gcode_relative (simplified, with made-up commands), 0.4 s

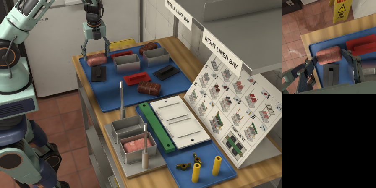R 425 275 50, 0 11 -99, 100 -1 0, 97. Base. Camera 102 -1122 970, 29 72 -64, 93 -37 0

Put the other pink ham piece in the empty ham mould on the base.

G91 G1 X-1.2 Y-13.6 Z39.1 A0.0 B0.0 C0.0 S94.8
